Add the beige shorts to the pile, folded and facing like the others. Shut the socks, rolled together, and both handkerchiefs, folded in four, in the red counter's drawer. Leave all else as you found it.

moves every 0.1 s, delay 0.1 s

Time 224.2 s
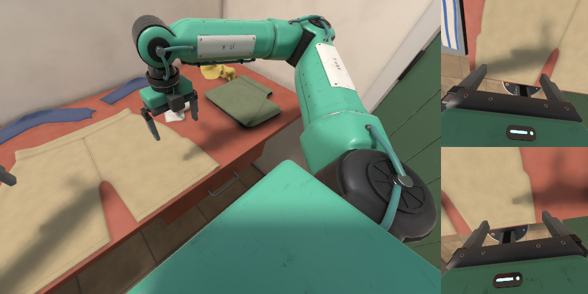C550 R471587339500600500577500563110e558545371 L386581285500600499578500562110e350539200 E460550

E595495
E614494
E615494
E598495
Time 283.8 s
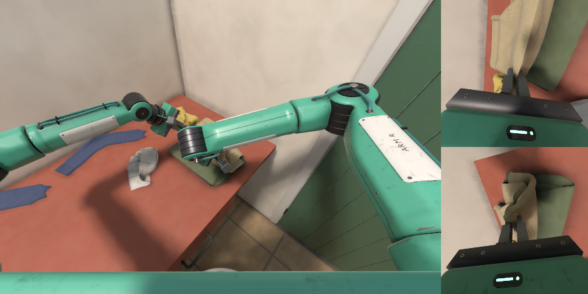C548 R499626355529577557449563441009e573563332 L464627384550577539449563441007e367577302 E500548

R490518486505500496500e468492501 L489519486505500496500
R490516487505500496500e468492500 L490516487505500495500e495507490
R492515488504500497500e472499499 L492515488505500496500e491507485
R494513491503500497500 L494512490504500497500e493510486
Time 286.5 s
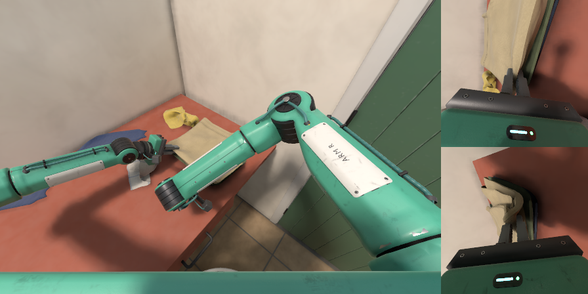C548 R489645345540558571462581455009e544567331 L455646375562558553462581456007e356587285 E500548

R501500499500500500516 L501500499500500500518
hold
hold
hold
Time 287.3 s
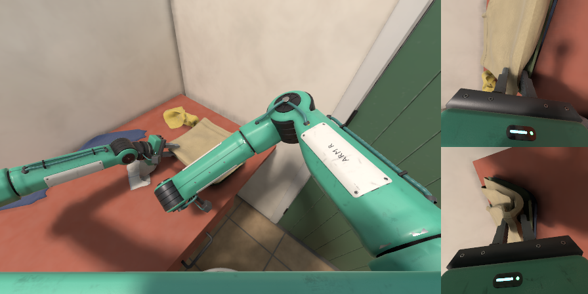C548 R489644344540558570462581455025e544567330 L454646374562558552462581456025e356587284 E500548

R490486482500500500504 L487486487500499501504
R492483482498499501500e492487499 L484483484498498502500
R496481484495499502507e495477500 L483482482496497502504
R498480487492499503500e503475502 L483482482493496503500
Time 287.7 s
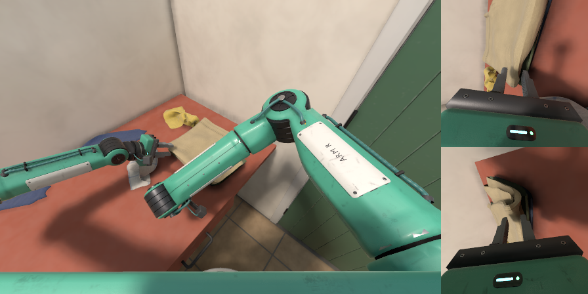C548 R485640337540559570462580454025e541565330 L449640370561559553461580454029e352583278 E500548

R499481488489498504503 L483484482491495505503
R500481490488498504500e512471502 L482483484491494506500
R501481490488498504503e509465500 L483484483490494506503
R500480490488498504500e515474501 L483483483490494506500
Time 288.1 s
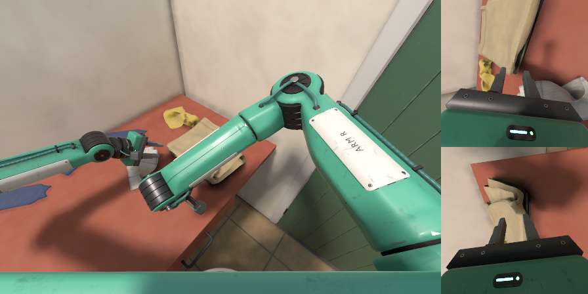C548 R484631333535571561459570442035e544553331 L441633363553569550460572443035e347576272 E500548

R501481490487498504503 L483484483490494506503
R502482491488498503500 L485485484491494505500
R502481491488498503503 L485484485491493505503
R501480491488498504500 L486485485490494506500
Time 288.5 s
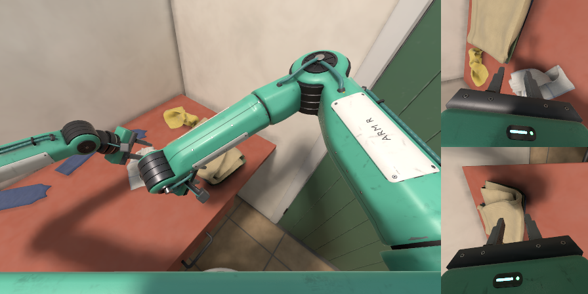C548 R484623329529583548458556429041e551546331 L433627356542580543461559429041e344570267 E500548

R502480492488498504503 L486486486490494506503
R503480492488498504500 L488486486490494505500
R503481492488498504500 L489487487491494505500
R503483493489498503500 L490488489492495505500
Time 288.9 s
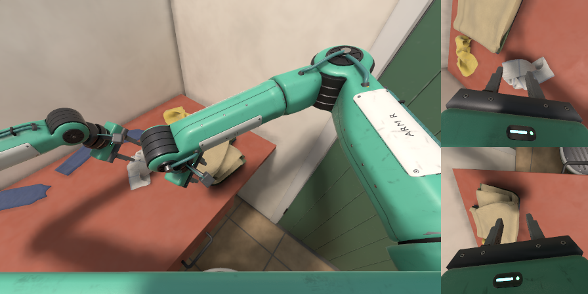C548 R485615325522592533457540419047e560544332 L426621350532588535464545418047e343567266 E500548

R502485495491498503500 L492490491493495504503
R502489496494499502500 L495493493495496503500
R502492497496499501503 L497495495496498503500
hold
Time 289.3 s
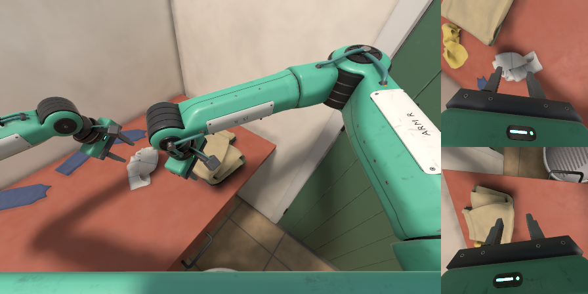C548 R485609323517596521458527413047e566543332 L422617346524593527468534412050e343565266 E500548

R501498499499500500500
hold
hold
hold
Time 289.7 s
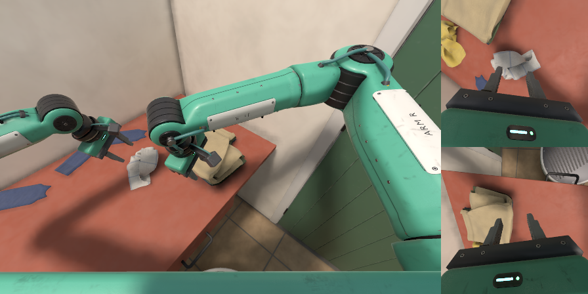C548 R485608323517597519459525412050e567543332 L422616346522594526468532411050e343565267 E500548

hold
B500500502
B500501509
B501503520
B501505531
B502507541
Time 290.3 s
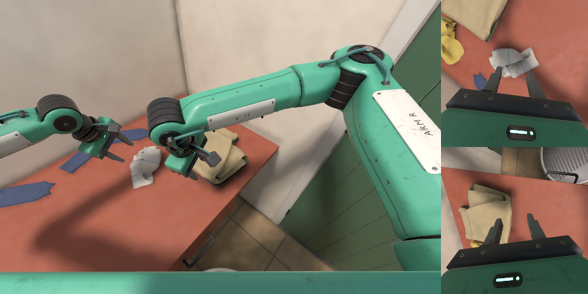C548 R485608323517597519459525412050e566543332 L422616346522594526467532411050e343565267 E500548

B502508549
B502509558
B502510565
B502511570
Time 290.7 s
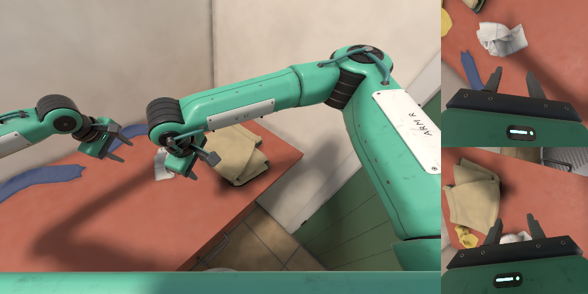C548 R485608323517597519459525412050e566543331 L422616346522594526468532411050e343565267 E500548

B502512576
B502512579
B502513581
B502513580
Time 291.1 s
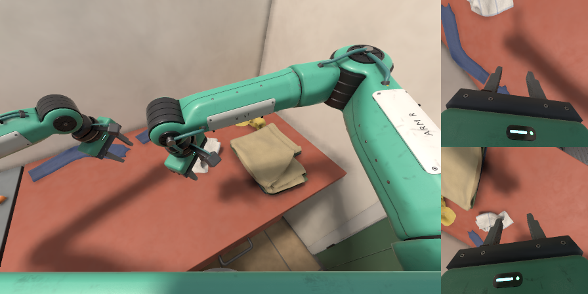C548 R485608323517597519459525412050e566543331 L422616346522594526468532411050e343565267 E500548

R502499498 B502513579
B502512576
B502511571
B502510567
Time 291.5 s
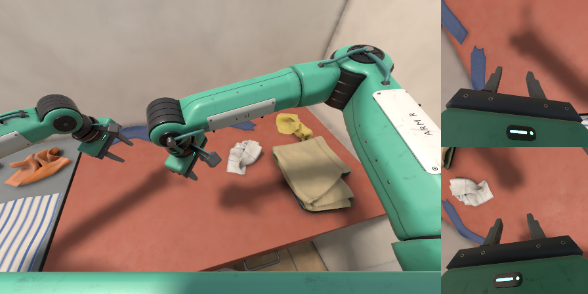C548 R486608323517597519459525412050e567543332 L422616346523594526468532411050e344565267 E500548

B502509560
B502508551
B502506541
B501505532
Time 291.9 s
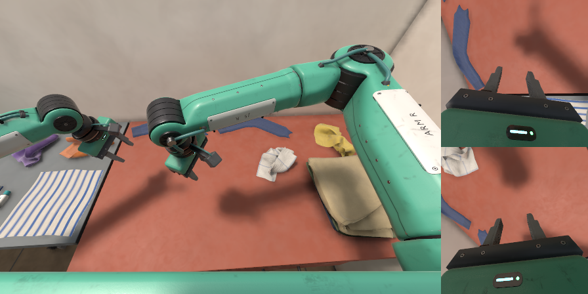C548 R486608323517597519459525412050e567543332 L422616346523594526468532411050e344565267 E500548

B501503523
B500502511
hold
hold
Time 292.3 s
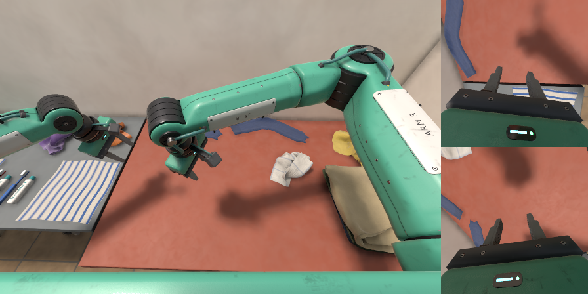C548 R486608323517597519459525412050e567543332 L422616346523594526468532411050e344565267 E500548

hold
hold
hold
R501502499 L501501499
